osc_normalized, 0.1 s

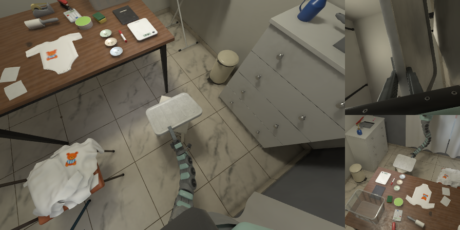R 456 -122 584, 98 -11 19, 19 -4 -98, 22. Base. Head -31 69. Camera 268 -29 1378, 31 -19 -93, -52 -85 0

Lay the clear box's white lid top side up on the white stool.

[0.001, 0.000, -0.025, 0.001, 0.001, -0.018, 1.00, 0.000, 0.000, 0.000, 0.000, 0.000]
